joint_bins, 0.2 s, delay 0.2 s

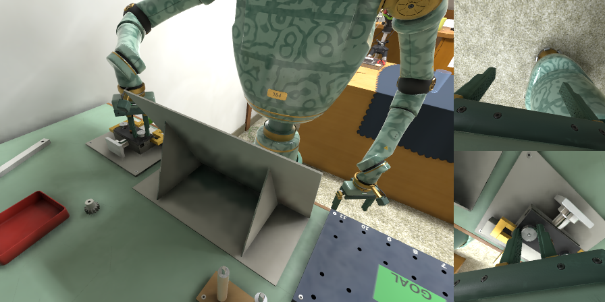R joints 35 62 -52 110 91 -99 -152, 382 -338 867, 1 0 -100, 69 -72 0, 26. L joints -33 25 -12 87 30 -52 57, 79 334 587, 0 0 -100, 51 -86 0, 110. Torso joints 382. Base. Camera 812 156 1277, -72 -34 -61, -45 89 4

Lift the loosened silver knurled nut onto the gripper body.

129 128 127 129 127 129 213 91 128 128 128 128 128 128 128 255 128 128 128 128
